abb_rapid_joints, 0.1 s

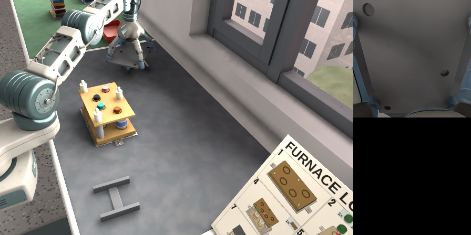R joints -17 -21 60 30 -6 90 -48, 636 376 69, 0 0 -100, -3 100 0, 160, tips 0 -104 151, 105 0 150, 0 105 150, -105 0 150. Torso joints 587. Base. Camera 245 -673 667, 40 65 -64, 88 -48 6
MoveAbsJ [-16.7,-20.6,60.1,30.0,-5.8,90.1,-48.4], vmax, fine, tool0;
g_MoveTo 160.4;
Set_thumb [0.0,-104.0,150.9];
Set_index [105.2,0.0,149.7];
Set_middle [0.0,104.8,150.4];
Set_ring [-104.7,0.0,150.4];
Set_torso [587.0];
Set_base [0.0,0.0,0.0];

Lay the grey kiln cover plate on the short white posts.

MoveAbsJ [-17.7,-19.9,44.9,47.4,0.2,88.0,-38.2], vmax, fine, tool0;
Set_thumb [0.0,-93.5,155.4];
Set_index [89.2,1.0,156.6];
Set_middle [0.0,87.0,158.1];
Set_ring [-87.9,1.0,157.3];
